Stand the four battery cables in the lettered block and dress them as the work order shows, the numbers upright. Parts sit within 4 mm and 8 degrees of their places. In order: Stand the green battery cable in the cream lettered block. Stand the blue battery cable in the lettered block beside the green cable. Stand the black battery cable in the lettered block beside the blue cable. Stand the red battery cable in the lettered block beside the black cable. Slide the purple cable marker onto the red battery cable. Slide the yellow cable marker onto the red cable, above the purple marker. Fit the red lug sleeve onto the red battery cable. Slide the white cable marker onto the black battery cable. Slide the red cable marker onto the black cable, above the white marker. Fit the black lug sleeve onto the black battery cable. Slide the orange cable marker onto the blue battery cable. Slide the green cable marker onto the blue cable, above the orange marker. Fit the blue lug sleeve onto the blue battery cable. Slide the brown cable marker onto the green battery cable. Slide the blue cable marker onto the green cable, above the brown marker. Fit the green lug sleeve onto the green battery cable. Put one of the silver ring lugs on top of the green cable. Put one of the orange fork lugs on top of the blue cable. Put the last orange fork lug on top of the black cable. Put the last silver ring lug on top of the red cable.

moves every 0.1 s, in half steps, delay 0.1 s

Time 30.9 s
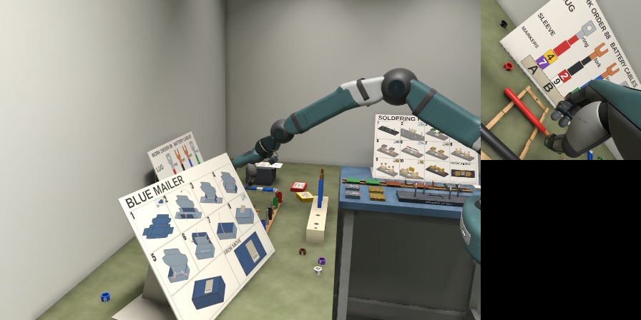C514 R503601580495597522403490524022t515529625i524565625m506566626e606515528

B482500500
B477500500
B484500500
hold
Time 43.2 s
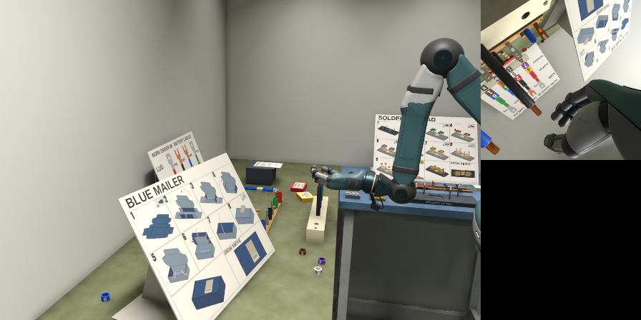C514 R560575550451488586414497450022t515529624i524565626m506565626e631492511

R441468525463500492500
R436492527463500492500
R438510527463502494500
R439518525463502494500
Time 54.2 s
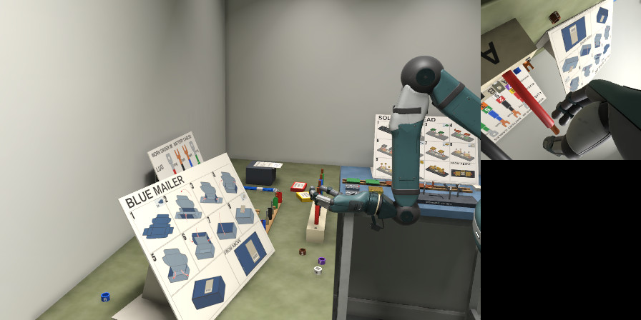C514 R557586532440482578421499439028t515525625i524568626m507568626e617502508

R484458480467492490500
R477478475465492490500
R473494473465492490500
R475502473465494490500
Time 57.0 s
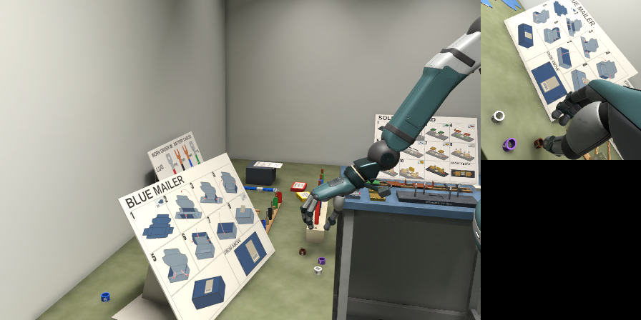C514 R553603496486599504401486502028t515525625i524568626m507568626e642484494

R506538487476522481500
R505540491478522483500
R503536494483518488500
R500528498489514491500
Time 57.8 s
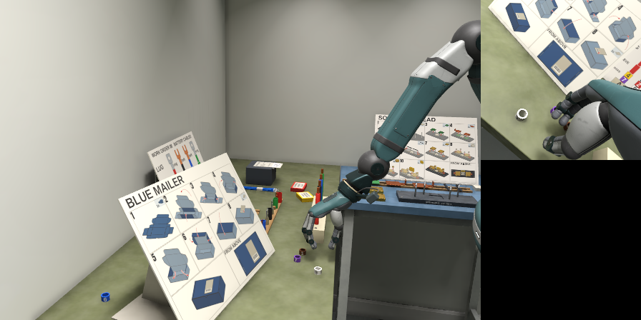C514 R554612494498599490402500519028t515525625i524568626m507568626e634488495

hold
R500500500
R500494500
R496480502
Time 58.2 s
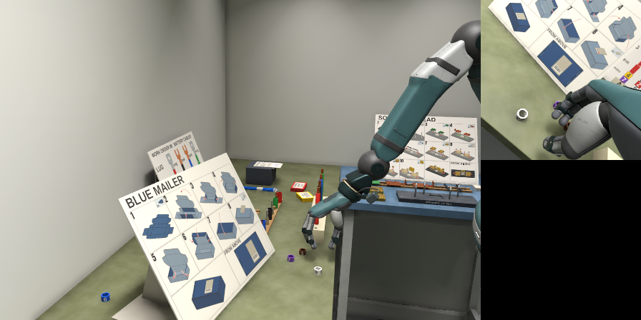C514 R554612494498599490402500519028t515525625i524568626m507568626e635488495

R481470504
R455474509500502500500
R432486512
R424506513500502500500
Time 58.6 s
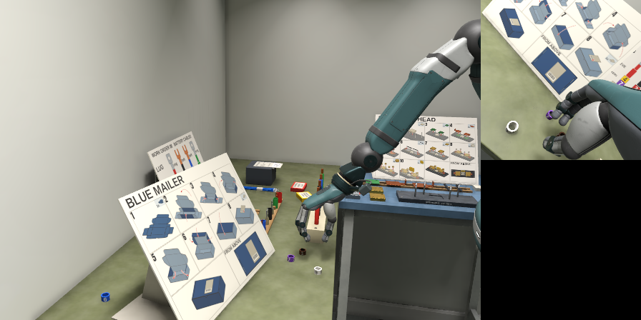C514 R546607495498599490402500520028t515525625i524568626m507568626e633489495

R434520510
R457526507
R479524506
R494514503
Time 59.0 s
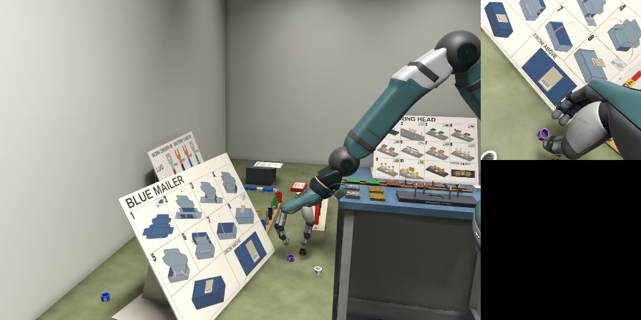C514 R536612497498599490402501520028t515525625i524568626m507568626e625494496

hold
hold
R498510500
R494524501
R494534501
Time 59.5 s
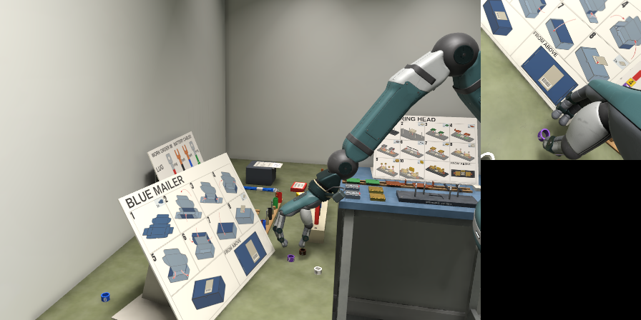C514 R535615497498599490402500520028t515525625i524568626m507568626e622496496

R494538501t500507500i500494500m500494500
R498534502
R500526502i500494500m500494500
R500514500t500506500i499494500m500494500
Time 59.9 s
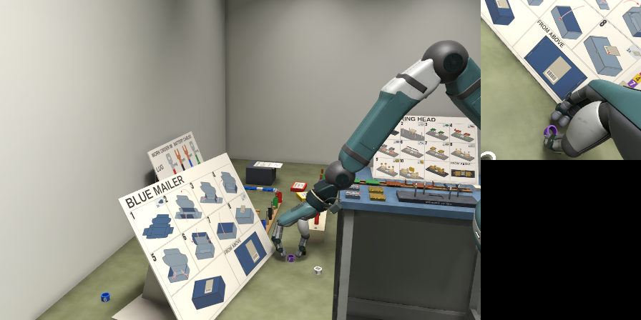C514 R534621497498599490402500520018t515531625i524563626m507563626e618500496

Rt500505500i500494500m500494500
Rt500500499i500493500m500494500
Rt500505498i499498499m499498499
R502504500t501510497i499497498m499498498
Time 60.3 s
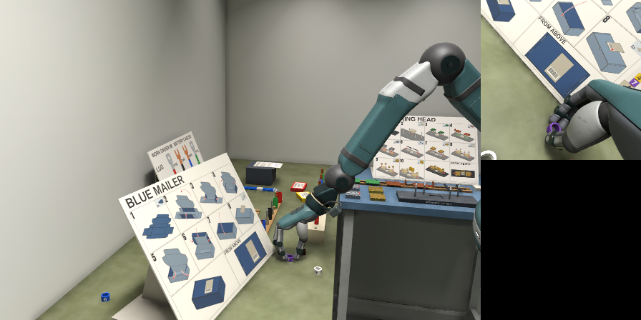C514 R534622497498599490402500520012t515531625i525558626m507559626e618500496

Rt502515496i499497498m499497498
Rt502513496i499496498
Ri499494498m500495498
R500498500t501511497
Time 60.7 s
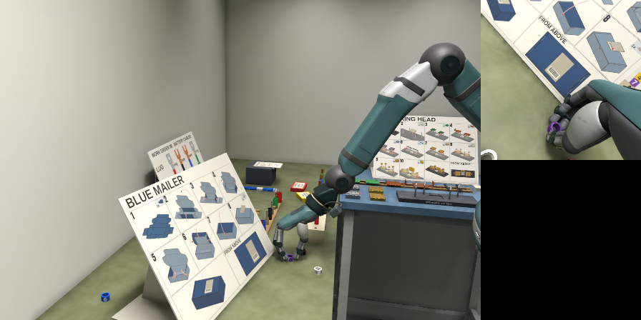C514 R534622497498599490402500520010t516534624i524559625m506559625e618500496

R502480500
R502456502500502500500
R509426513500504500500
R515408524500506500500
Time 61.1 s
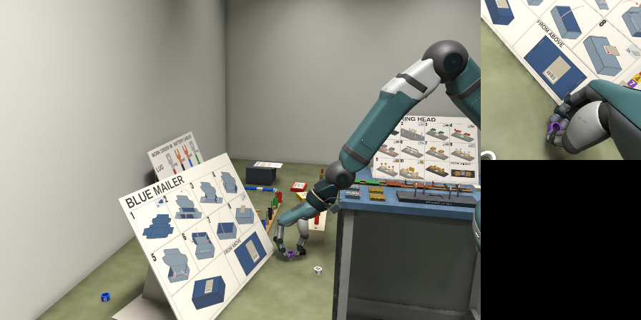C514 R535614498498599490402500521010t515534624i524559625m506559625e623496496

R524404539500508500500
R534412552500512500500
R541422565500514500500
R548432574500516498500
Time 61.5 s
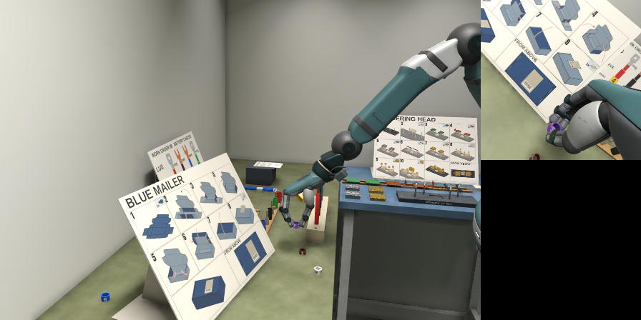C514 R540597506496599490404499528010t515534624i524559625m506559625e638486498

R551440583500518498500
R552446585500520498500
R550450585500520500500
R549456580500520500500
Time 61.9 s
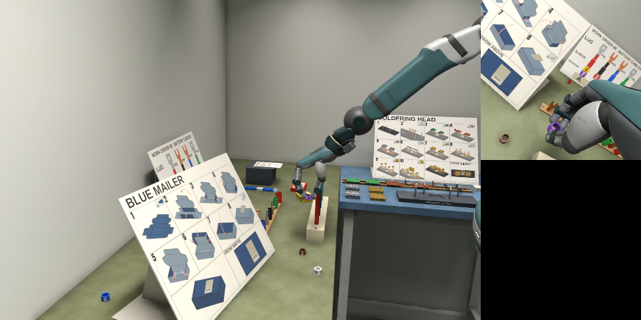C514 R551585523496599490409500541010t515534624i524559625m506559625e651481500

R539480563500516500500
R525504543500510498500
R511510524
hold
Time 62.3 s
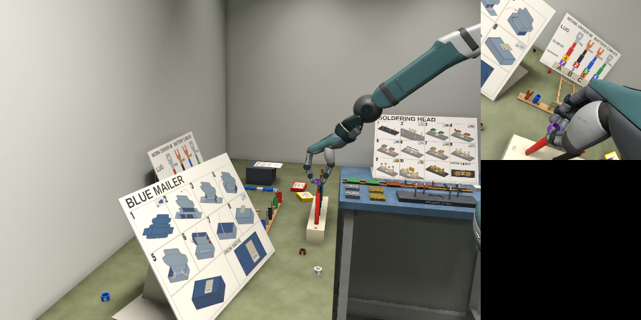C514 R557582534495599491413500550010t515534624i524559625m506559625e655480501

hold
hold
hold
hold
R500508500
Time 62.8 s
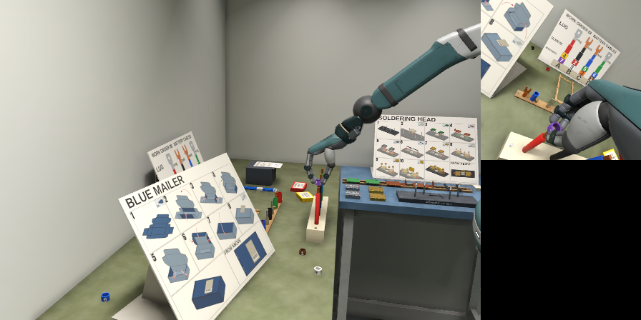C514 R558582534495599491413500550010t515534624i524559625m506559625e655480501

R502516500
R502520500
R500522500t500511496i498494498
R500526500502498500500
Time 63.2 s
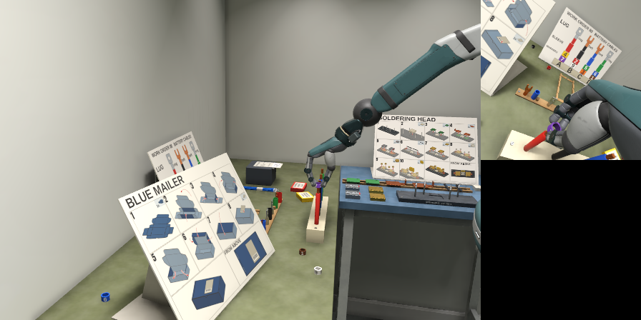C514 R558585534495599491413500550010t515534624i524559625m506559625e653481501

R500532500
R500544500502498500500
R500558500504496500500
R500568500504496500500
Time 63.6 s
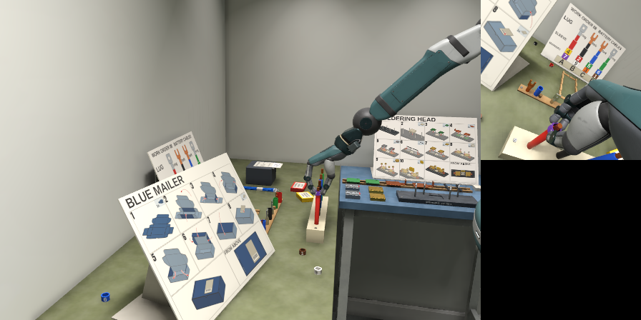C514 R558595534495600493412499547010t515534624i524559625m506559625e648483504

R500572498504496500500t500508498i499496499m500496499
R500560498t500503500i500498500m500499500
R500544500502498500500t500499500i500501500m500501500
R500524500t500497500i500503500m500503500
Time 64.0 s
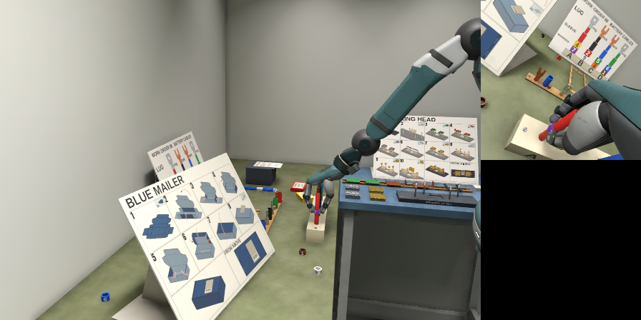C514 R558607534495600494411498545012t514533625i524560626m506560626e639487507

Rt500495499i500505499m500505499
Rt501492500i500509500m500508500
Rt501494500i500507500m500506500
Rt501497500i500504500
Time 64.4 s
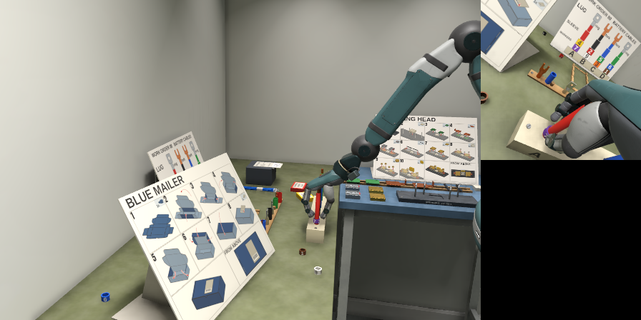C514 R558608534495600495411498545027t515526624i524568625m506567625e639487507

hold
R502498500
R502482500
R500460500
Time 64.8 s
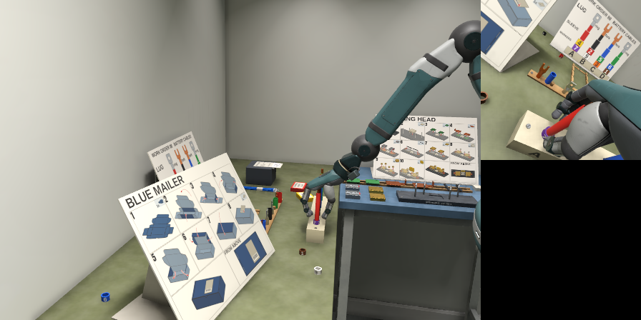C514 R558606534495600494411498545028t515525624i524568625m506568625e640487507

R500430500
R500408500
R500396502
R497396508
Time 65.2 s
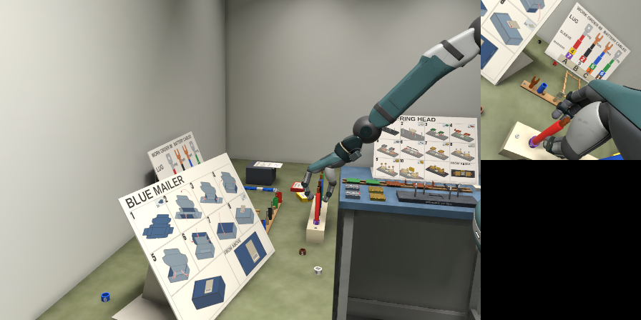C514 R558587534495600495411498545028t515525624i524568625m506568625e651482502

R489406527500506500500
R478422552498510500500
R469452575498514500500
R463480590498514500500
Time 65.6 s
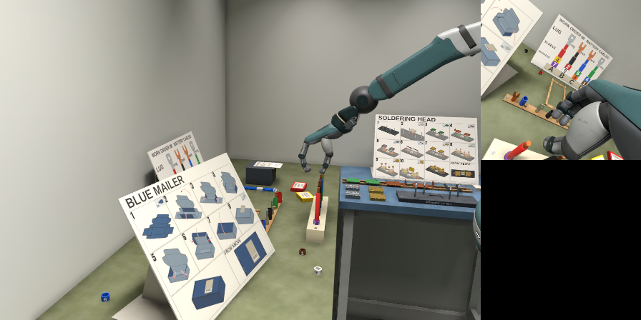C514 R554573544495600494414498551028t515525624i524568625m506568625e654481502

R460504598500516500500
R460518602500514500500
R462526600500514500500
R462530598500514502500
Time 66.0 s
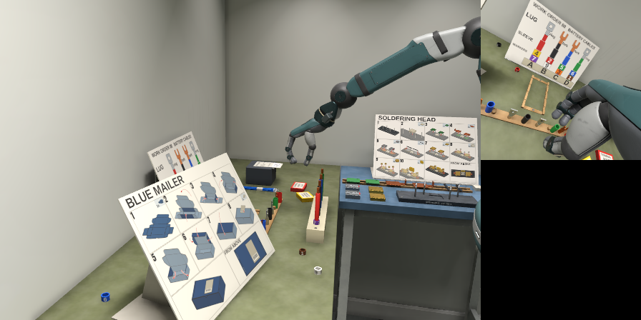C514 R545575564495600494420500560028t515525624i524568625m506568625e642487512

R464532596500514502500
R464534598500512502500
R462534598500512502500
R462534596500510502500
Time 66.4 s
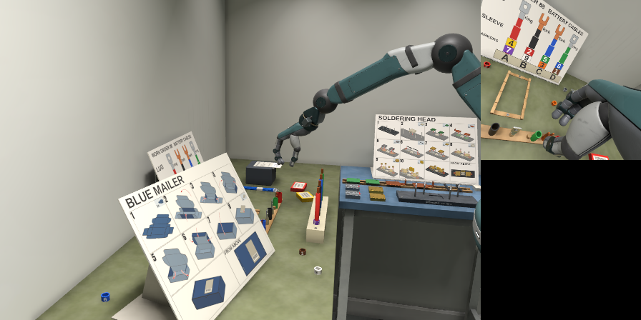C514 R537582584494600493426500567028t515525624i524568625m506568625e631497524

R462532596500510502500
R462532596500510502500
R462532598500510502500
R462536596500508502500
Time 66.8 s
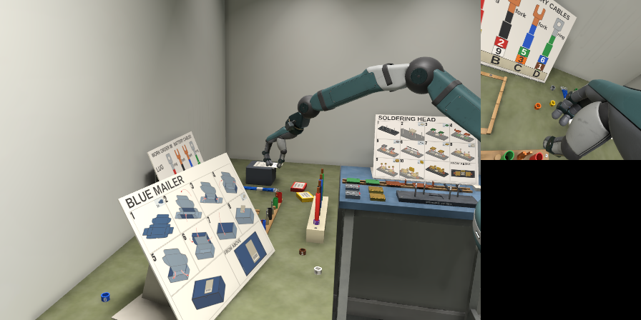C514 R528589606493599493432501573028t515525624i524568625m506568625e622513536

R466544587502508502500
R469552573502506502500
R482550548
R491544523500502500500
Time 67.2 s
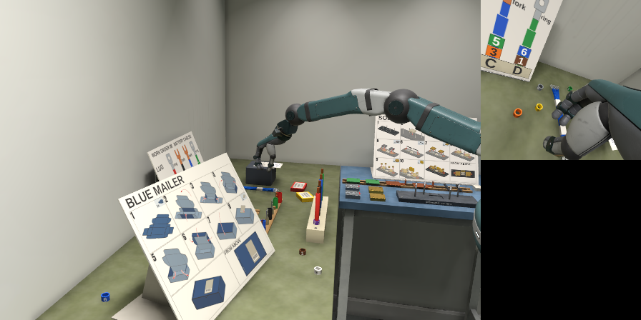C514 R523599619493599493434500575028t515525624i524568625m506568625e615534545

R497524508
hold
hold
hold
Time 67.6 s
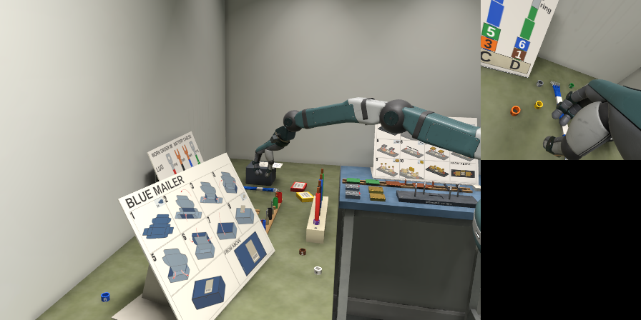C514 R523601619493599493435501576028t515525624i524568625m506568625e614538546

hold
B501500500
B510500500
B525500500
R496504502500500500500 B540500501
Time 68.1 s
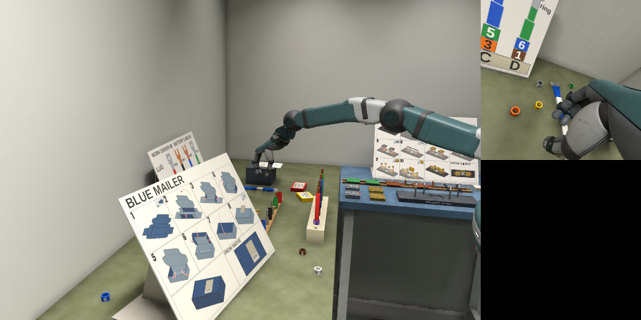C514 R521600620492599493434500576028t515525624i524568625m506568625e610537548

B546500501
B543500501
B531500501
B515500500
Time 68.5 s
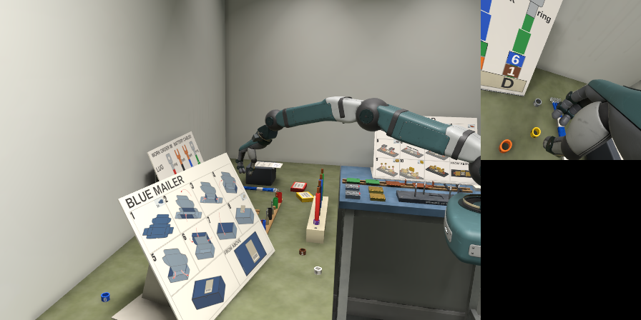C514 R502602628492599493434500575028t515525624i524568625m506568625e595537555

hold
hold
hold
hold
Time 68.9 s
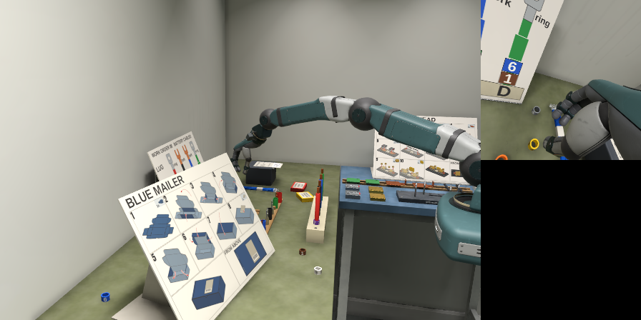C514 R502601628492599493434500575028t515525624i524568625m506568625e594537555

hold
hold
R500512500
R500526500
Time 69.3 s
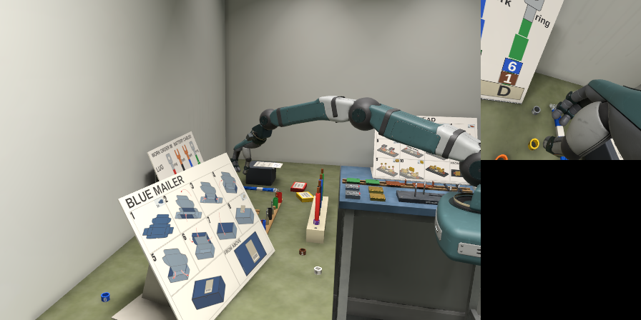C514 R502602628492599493434500575028t515525624i524568625m506568625e594538555

R502540500
R502544502
R502540502
R500528500
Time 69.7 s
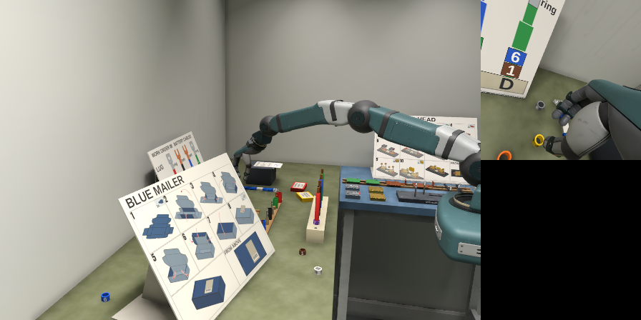C514 R502611629492599493434500575028t515525624i524568625m506568625e593541556

R500514500
hold
hold
hold
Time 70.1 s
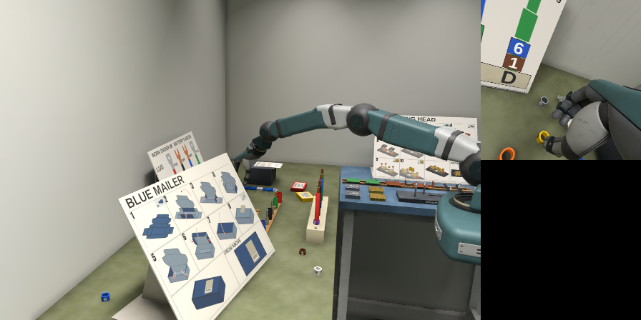C514 R502612629492599493434500575028t515525624i524568625m506568625e593542556

R500512500
R500524500
R500534500
R500536500t500504500i500496500m500495500
R500534500
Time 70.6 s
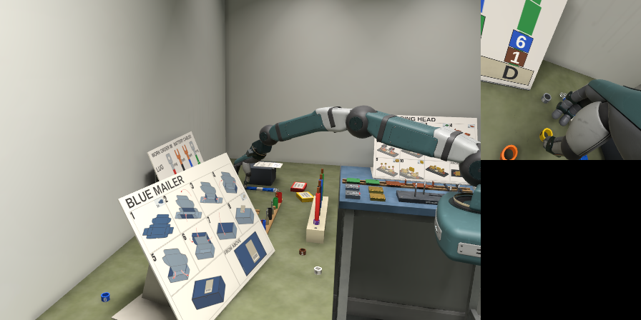C514 R502618629492599493434500575028t515525624i524568625m506568625e593545557

R500528500i500496500m500495500
R500514500t500503500i500495500m500495500
Rt500503500m500495500
R500502500i500495500m500495500
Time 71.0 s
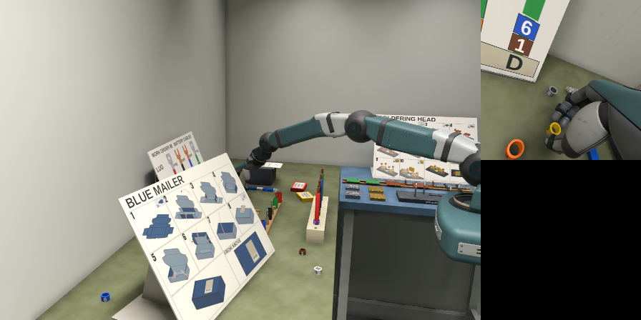C514 R502622629492599493434500575016t516530624i524562625m506561625e592547557

Rt500503500i500495500m500495500
Rt500499500i500495500m500499500
Ri500495500
Rt500504499i499499499m500498499
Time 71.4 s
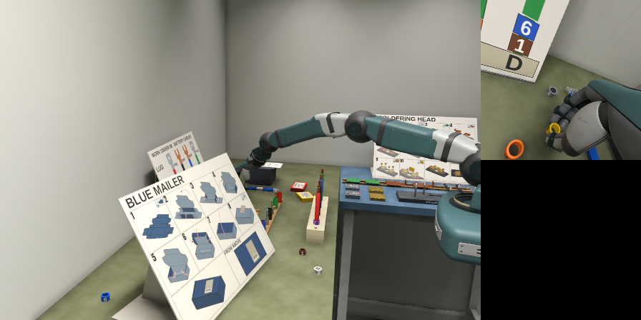C514 R502622629492599493434500575013t515530624i524558626m506558626e592547557

Rt501509498i499499499m500496498
R500498500t501513497i499497498m500494498
R500480498t501510498i499497499m500496499
R505458493i499496499
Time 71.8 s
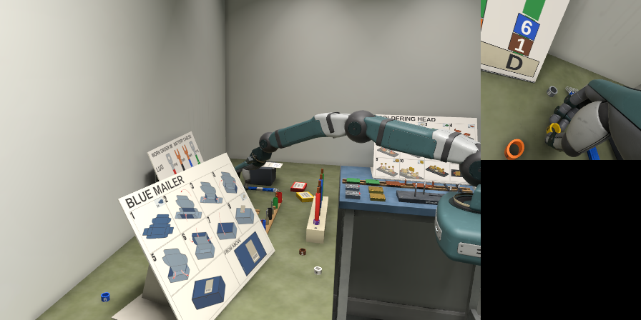C514 R502622629492599493434500575011t516532624i524558625m507558625e592546557

R515436474m499495498
R528428453500498500500i499495498m499494497
R540434432500496500500t500509497i499494498
R548450419500494500500t500510497
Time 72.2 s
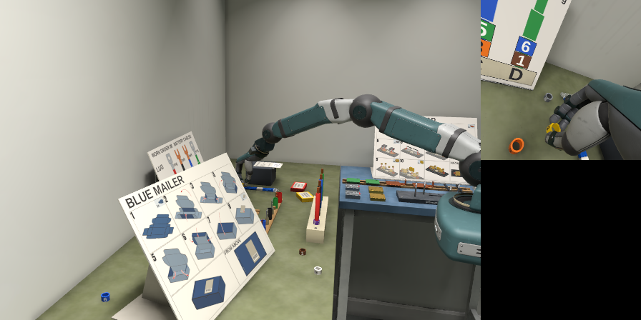C514 R506609622492599493434500575011t516532624i524558625m506557625e597525551

R551462411500494500500
R553468408498494498500
R553468408498494498500
R551468407498494498500
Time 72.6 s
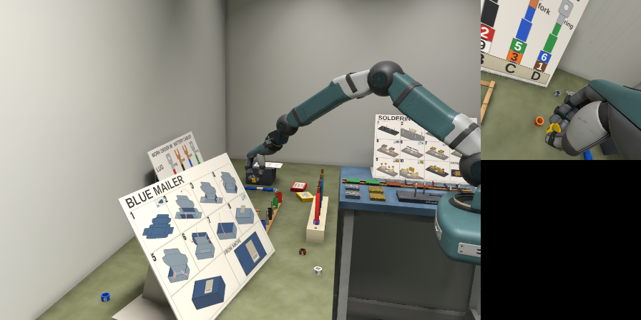C514 R519600601492599493430499572010t515532624i524558625m506557625e606504540

R551470407498492498500
R551470407498492498500
R551470407500492500500
R551470407498490500500
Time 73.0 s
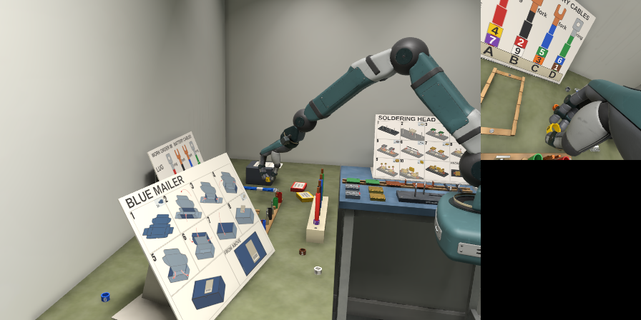C514 R530594582492599493426499568010t515532624i524558625m506557625e617491528

R551470407498490498500
R549470407498490498500
R551470407498488498500
R552468405498488498500
